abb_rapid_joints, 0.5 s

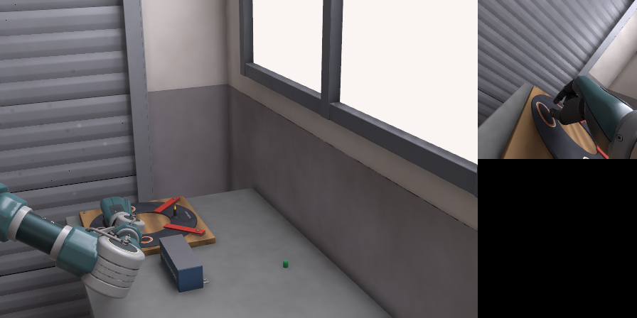R joints 61 35 -93 104 -7 13 67, 428 159 55, 6 71 -70, 5 69 72, 2, tips 15 34 125, 16 60 125, 6 44 74, -10 40 66, -22 39 60. Torso joints 634. Base. Camera 66 -1438 783, 41 85 -33, 90 -44 -2
MoveAbsJ [61.2,35.1,-92.7,104.2,-7.2,13.2,66.6], vmax, fine, tool0;
g_MoveTo 2.4;
Set_thumb [15.3,34.4,124.5];
Set_index [15.9,59.7,125.4];
Set_middle [5.8,43.8,74.0];
Set_ring [-9.9,40.4,66.0];
Set_little [-21.6,39.3,59.5];
Set_torso [633.8];
Set_base [0.0,0.0,0.0];

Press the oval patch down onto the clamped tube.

MoveAbsJ [60.6,33.6,-93.5,103.6,-7.6,11.8,66.1], vmax, fine, tool0;
g_MoveTo 1.9;
Set_thumb [15.5,35.1,124.5];
Set_index [16.1,59.3,126.0];
Set_middle [5.7,43.8,74.1];
Set_ring [-9.9,40.5,65.5];
Set_little [-20.8,38.8,59.5];
Set_base [0.0,-0.1,0.0];
